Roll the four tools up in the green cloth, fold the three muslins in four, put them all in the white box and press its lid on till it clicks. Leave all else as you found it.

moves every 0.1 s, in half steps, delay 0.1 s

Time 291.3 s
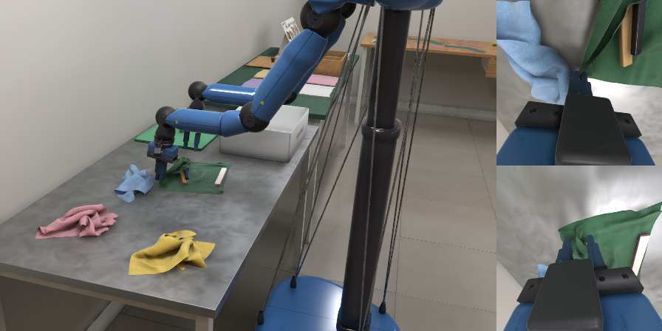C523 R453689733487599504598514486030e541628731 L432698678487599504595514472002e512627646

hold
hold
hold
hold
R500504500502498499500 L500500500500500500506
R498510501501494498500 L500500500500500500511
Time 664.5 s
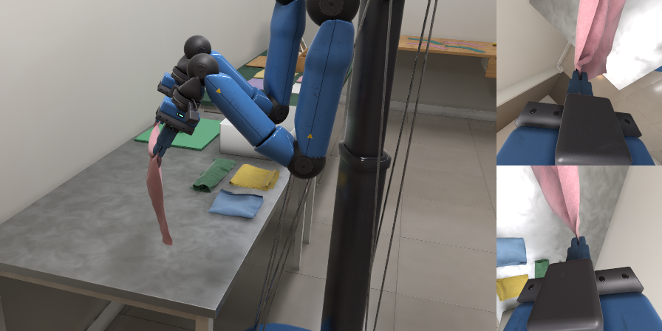C523 R443623613454588494412453488002e526620646 L451624552454588494588547512004e541620544

B493508493
B489513488
B485518484
B480522480
L505498497 B477526476
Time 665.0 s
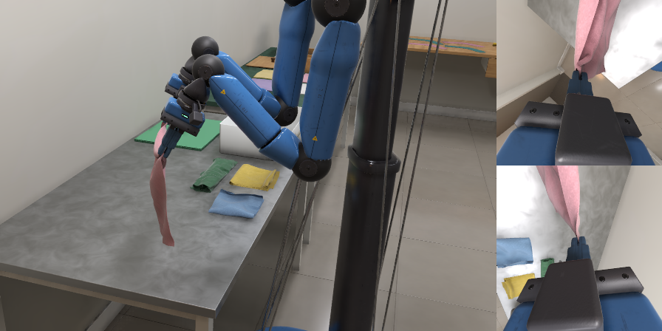C523 R450623612454589495412454492002e533620642 L455624551454588496588547508004e544620539

B475530473
B473533471
B470535469
B469536467
B468538466
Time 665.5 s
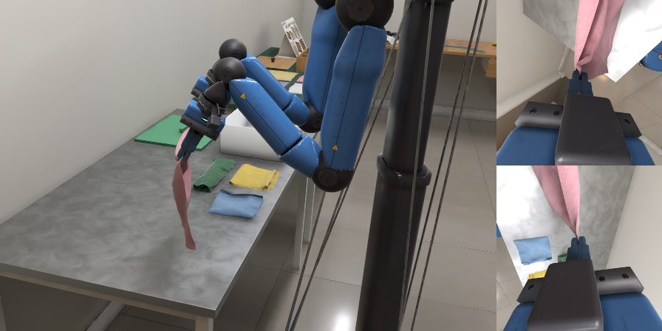C523 R469623608453588501412453502002e554620629 L468624547453588501588547498004e555620526

B468539465
B467539465
B468538466
B469536467
B471534469
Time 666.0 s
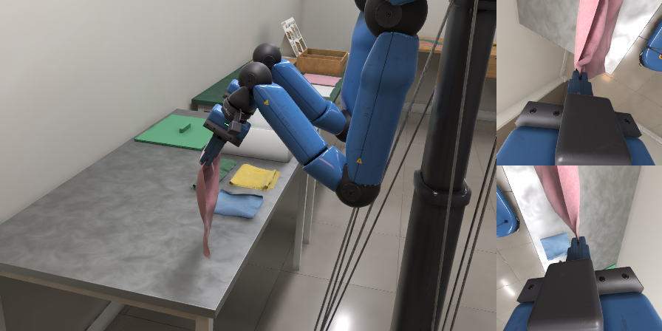C523 R492623600454588507413453513002e579620610 L483623540454588507587547487004e565620508

B473532471
B475529474
B478525477
B481522481
B485517484
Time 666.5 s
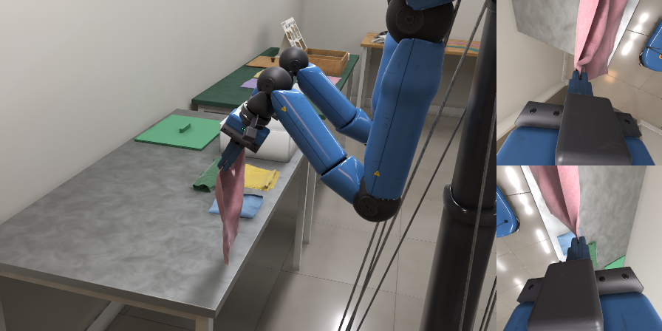C523 R508623593455588512415453522002e596620593 L493623534455588512585547478004e572620493

B489512488
B494508493
hold
hold
hold
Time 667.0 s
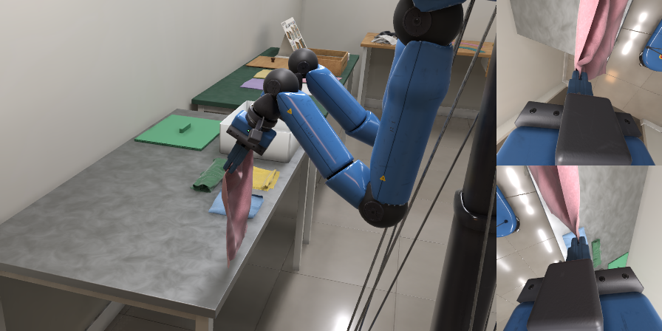C523 R513623590455588513415453525002e602620586 L496624531455588513585547475004e574620487

hold
hold
hold
hold
hold
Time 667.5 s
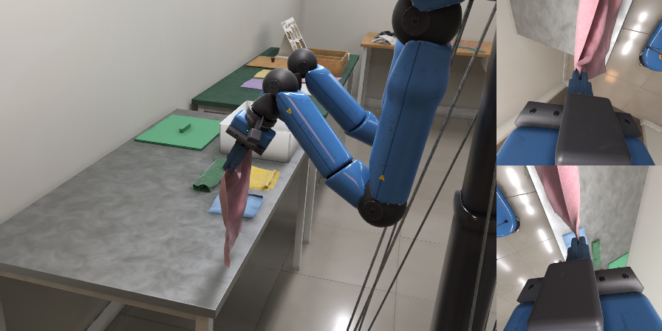C523 R513623590455588513415453525002e602620586 L495624532455588513585547475004e574620487

hold
hold
hold
hold
hold
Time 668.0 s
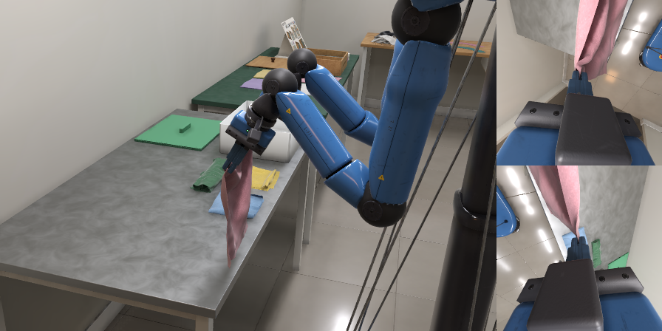C523 R512623591455588513415453525002e602620586 L495624532455588513585547475004e574620487

hold
hold
hold
hold
hold
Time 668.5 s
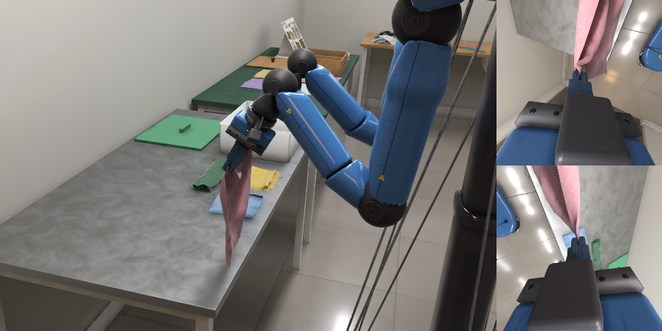C523 R512623590455588513415453525002e602620586 L495624532455588513585547475004e574620487

hold
hold
hold
hold
hold
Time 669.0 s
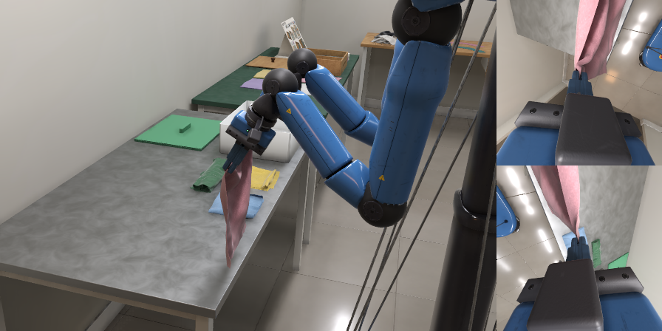C523 R513623590455588513415453525002e602620586 L495624532455588513585547475004e574620487

hold
hold
hold
hold
hold
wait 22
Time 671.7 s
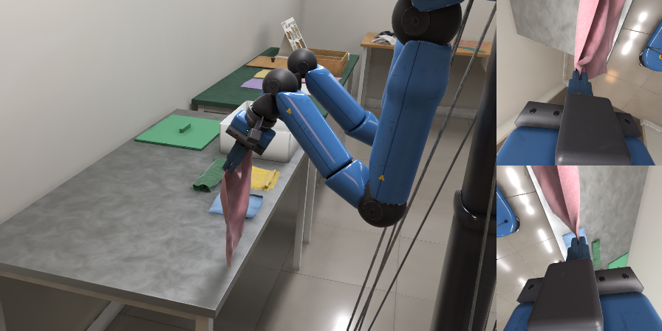C523 R513623590455588513415453525002e602620586 L495624532455588513585547475004e574620487

hold
hold
hold
hold
hold
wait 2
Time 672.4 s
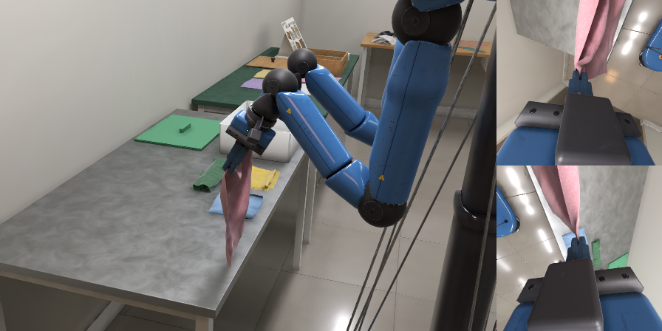C523 R513623590455588513415453525002e602620586 L495624532455588513585547475004e574620487

hold
hold
hold
hold
hold
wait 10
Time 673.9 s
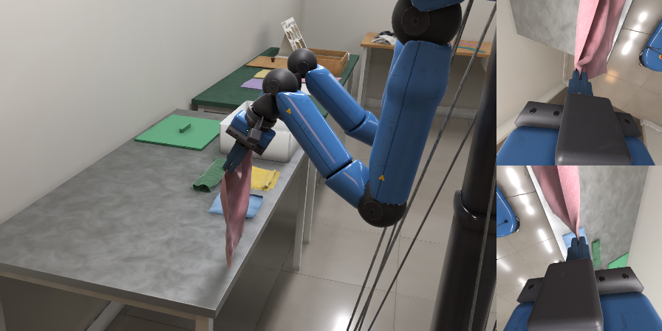C523 R513623590455588513415453525002e602620586 L495624532455588513585547475004e574620487

hold
hold
hold
hold
hold
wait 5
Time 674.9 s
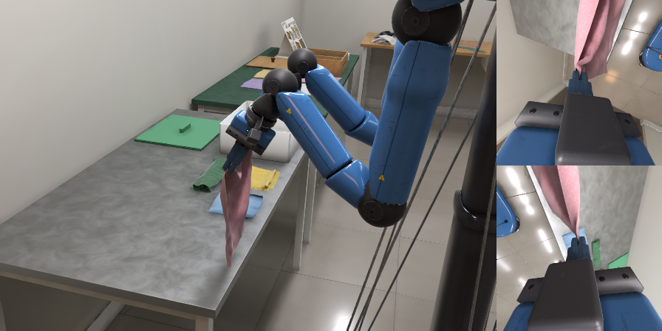C523 R513623590455588513415453525002e602620586 L495624532455588513585547475004e574620487

hold
hold
hold
hold
hold
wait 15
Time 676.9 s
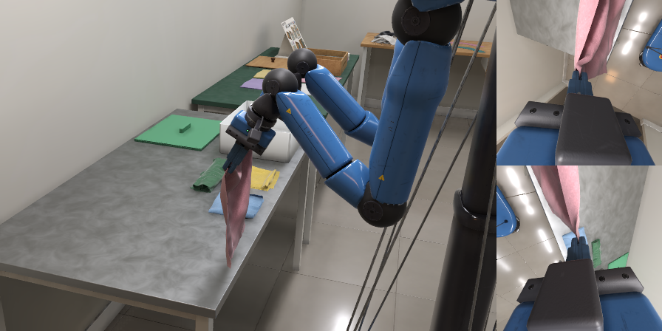C523 R513623590455588513415453525002e602620586 L495624532455588513585547475004e574620487

hold
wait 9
R502500500 L502500500
R510500499500500502500 L510500499500500502500
R520502497501500504500 L518502497501500504500
R528506498501502504500 L526506498501502504500
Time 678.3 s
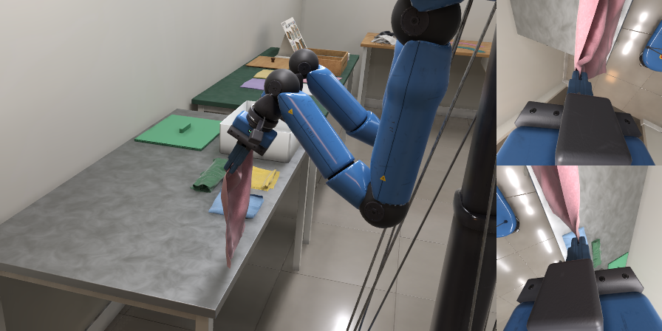C523 R514623590454588513416452525002e603620586 L497624532454588513584548475004e575620487

R532508497503502506500 L530508498501502506500
R534512497503502506500 L532510497503502506500
R534516497 L530514498503502504500
R532518499501500504500 L528518498501502504500
R526520500 L524520500
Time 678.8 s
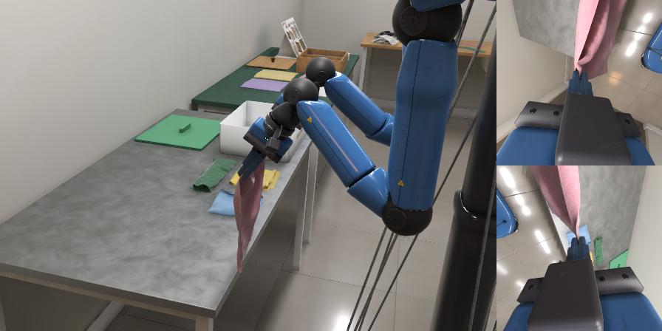C523 R523627590451586515418449525002e617620588 L505627531451586515582552474004e584620480

R520522501500502502500 L518520501500500502500
R514526502 L512524502
R508534503500500498500 L509532505500500498500
R507542505499500496500 L507540505499500496500
R507548505497500494500 L507550503499500494500
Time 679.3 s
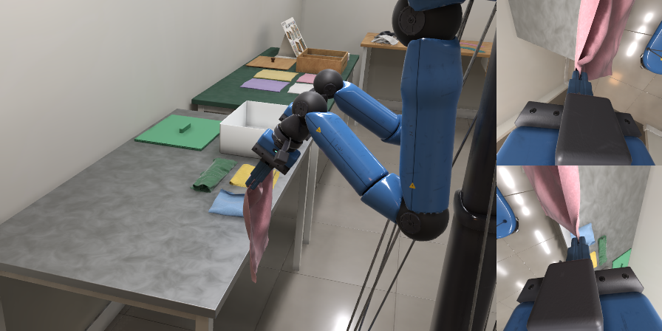C523 R527635590451586515418448525002e627619589 L509634532450585515581552474004e590619474

R507554505497500494500 L507554503499500492500
R507554503499500492500 L507554503497500492500
R504552501499500492500 L504554501497500492500
R498548502497500494500 L498548502499500494500
R491544505497500496500 L490544503499500496500
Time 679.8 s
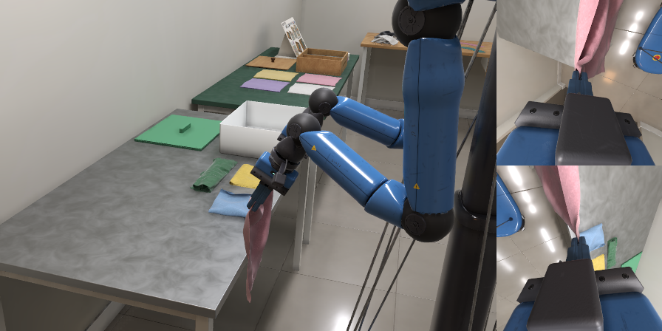C523 R528650591456589514415454526002e631618588 L510650533456589513585546473004e591619472

R475542508499500496500 L477540507499500496500
R459540512499500494500 L462538514499500494500
R448538516 L448538518
R440536519497500496500 L440536519497500496500
R440532521 L438532519
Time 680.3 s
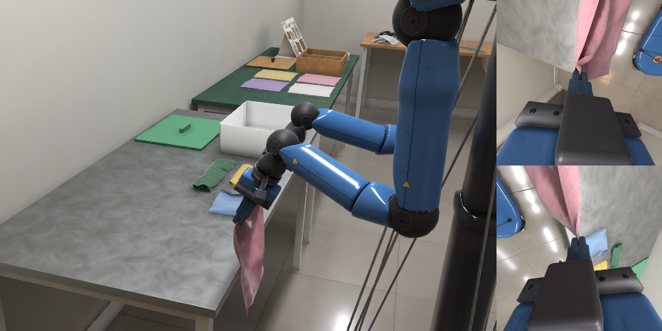C523 R519661594460591512413458527002e623620587 L500661536460591513587542473004e586620478

R442528519 L440530519
R446526518 L446528518500500500500
R446526518 L448524518
R446524516 L446522516
R444522516 L444524518
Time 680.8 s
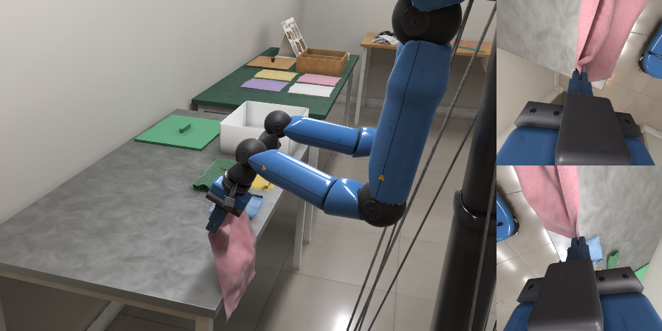C523 R502669600461591512413459527002e606620587 L484669541461591512587540473004e574620488

R442522519 L442522519
R442520519 L442520519
R444516518 L444516518
R446512518 L446512516
R448508518 L446508516
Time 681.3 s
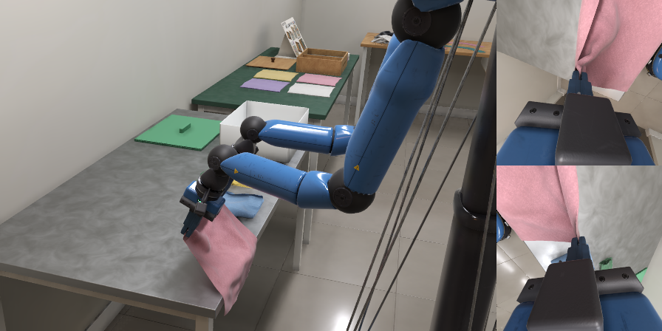C523 R486675604461591512413459527002e590618589 L468675546461591512587540473004e560617496

R446506518 L446506518
R442506519502500502500 L444504518500500502500
R440504519 L442504519501500504500
R446502518501500504500 L444504518
R452502515501500504500 L452502515503500504500
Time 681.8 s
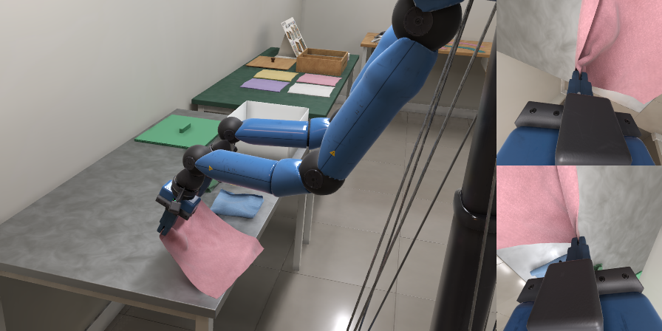C523 R470677610460591513413458527002e574613591 L452677551460591512587542473004e545611503

R465502511 L465500511
R479498507500500502500 L479500507
R490498503 L490498503500500502500
hold
hold
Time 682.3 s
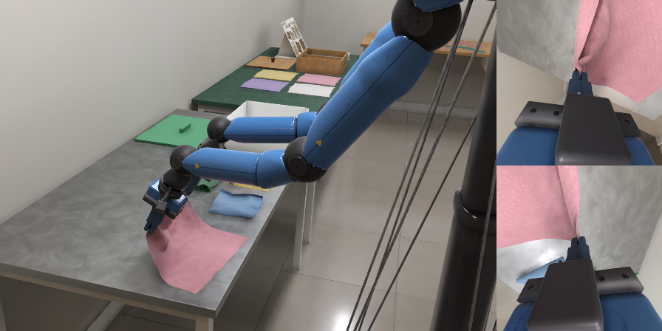C523 R463678612458590513414457527002e565609593 L445678553458590513586544473004e537606507

hold
hold
hold
hold
hold
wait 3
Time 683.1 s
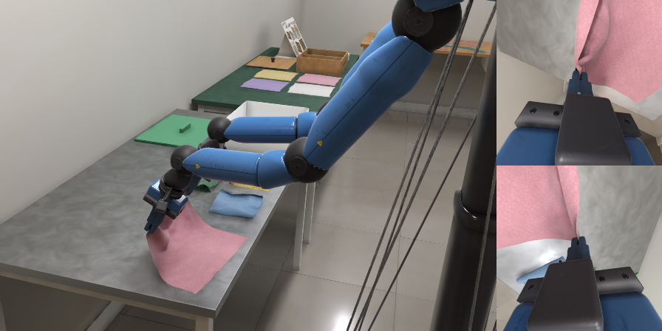C523 R463678612458590513414456527002e565609593 L445678553458590513586544473004e537606507

hold
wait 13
R510498497500512498500 L494514503498512498500
R518498495499522496500 L491528505497522494500
R525502492497520492500 L492530503497518492500
R529504488497512490500 L500524500497512490500
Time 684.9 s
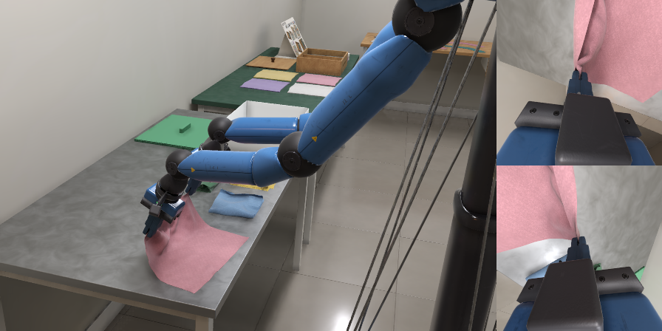C523 R466678611462591516416458536002e566609592 L444682554462591516584541464004e534604508

R534506485496506488500 L515516494496506488500
R540508482494502489500 L528510486494502489500
R543512480495500491500 L534510483495500491500
R542516480497500490500 L532512485497500492500
R542520480497500492500 L532514485497500492500
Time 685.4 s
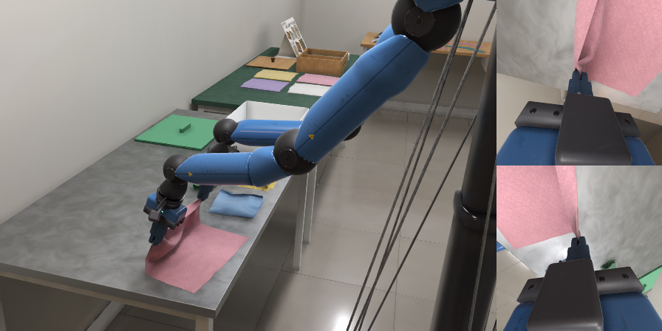C523 R476680606472595514414468541002e571612591 L449686551472595513586531459004e532603509

R540522480495500493500 L530516485495500493500
R542526480497500492500 L530518485495500493500
R538526482497500494500 L530520485497500492500
R538526482497500492500 L528520486497500494500
R536526483497500492500 L528520486497500494500
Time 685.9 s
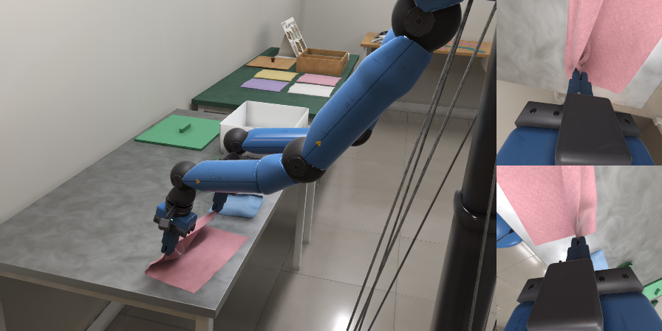C523 R487687601478597511412475542002e578615589 L458691547478597510588524458004e536606506

R534528483497500492500 L525520488497500494500
R532528485495500495500 L525520488497500492500
R530528485495500495500 L525522488497500492500
R529528488497500494500 L523522489497500494500
R525526488497500492500 L521520491497500494500
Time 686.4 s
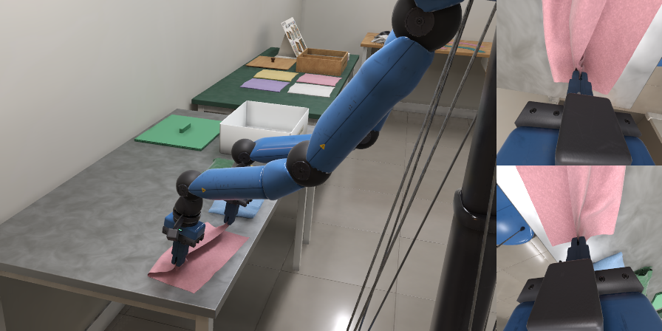C523 R496695597484598507411482542002e582616588 L465697544484599507589517458004e539608505

R525526488497500492500 L519518491497500492500
R525526488497500492500 L517518491497500492500
R523526489497500490500 L517518491495500491500
R519522491497500492500 L515516494495500493500
R513514494497500494500 L510510497497500494500
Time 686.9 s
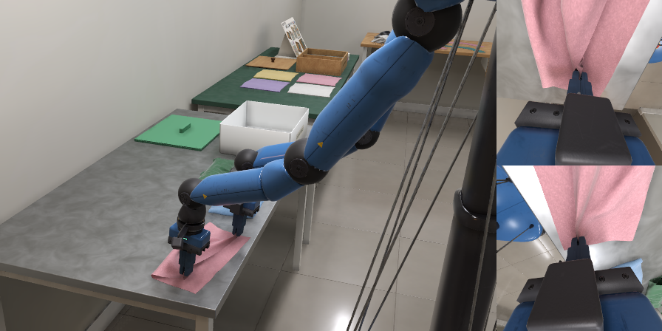C523 R502702594492600505410490543002e583616588 L470702542492600504590509457004e537607506

R508506497497500496500 L508506497
hold
hold
hold
L500502500500500498511
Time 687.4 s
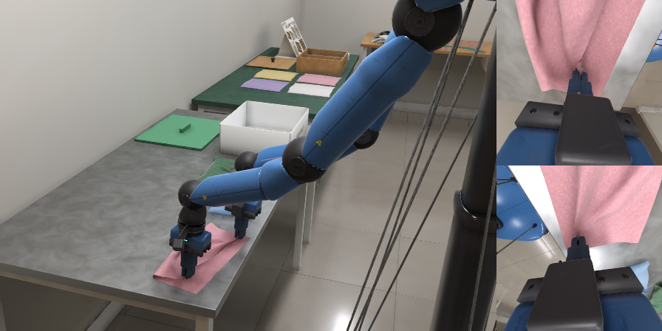C523 R504704593494600503410493543002e582616588 L471703541494600503590507457004e536606507

L500502500500500498526
hold
L500500498498500498540
L500500500498500498532
L500498502
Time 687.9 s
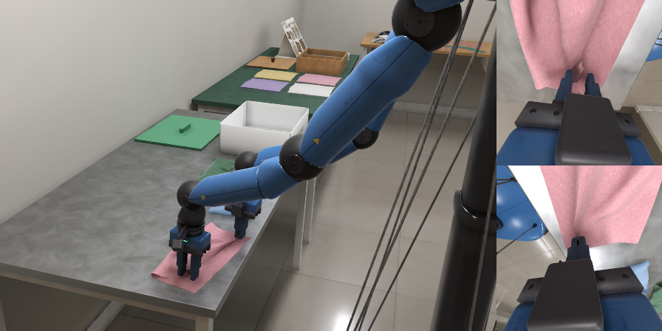C523 R504704593494600503410493543002e582616588 L471704541495600502590505457035e535605507

L500490502500500498500
L502478502
L502466502
L506462501500500498500
L504466501
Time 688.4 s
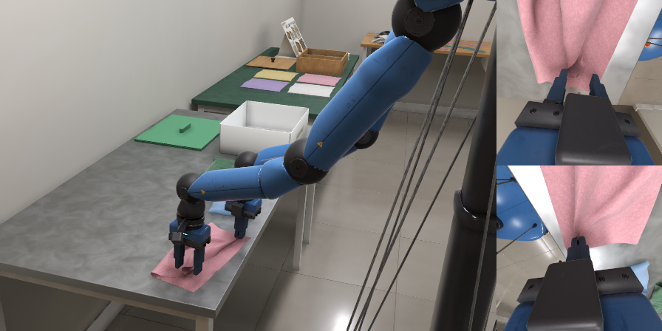C523 R504704593494600503410493543002e582616588 L471698542496600502590504457045e537607506

L504476501
L502486502
hold
hold
hold
L493504491
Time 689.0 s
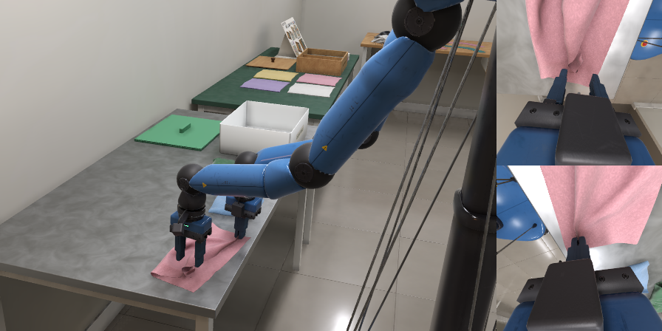C523 R504704593494600503410493543002e582616588 L472694542497600502590504457045e540608505

L487510482
L485510480
L487508482
L492506489
L500502498498500500500
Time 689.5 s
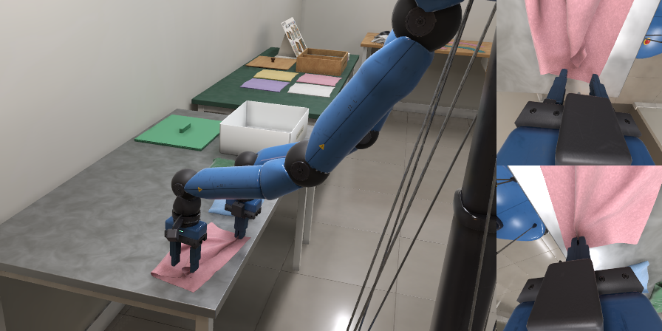C523 R504704593494600503410493543002e582616588 L469696538497600502590504457045e537607504

hold
hold
hold
hold
L500510500500496498497
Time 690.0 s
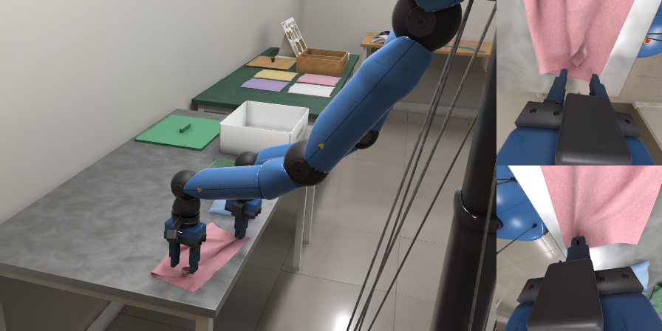C523 R504704593494600503410493543002e582616588 L469696538497600501590503457045e537607504

L500518502500492498494
L499522506500492498500
L499526506499492496491
L499520504499492496500
L501514504500494498500
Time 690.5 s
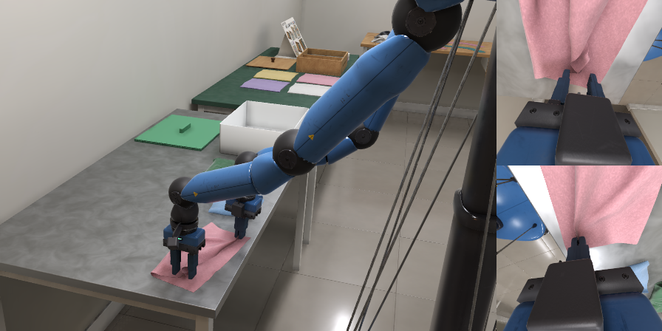C523 R504704593494600503410493543002e582616588 L469702539500600500593500463036e531602508

hold
hold
hold
L500500500500500500492
hold
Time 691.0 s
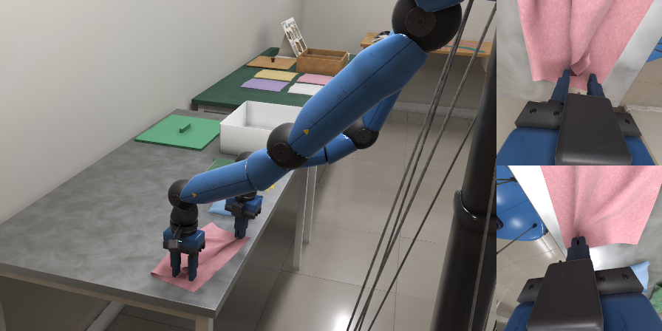C523 R504704593494600503410493543002e582616588 L469703539500600500594500465036e528600509

L500500500
hold
hold
L500500500500500500492
hold
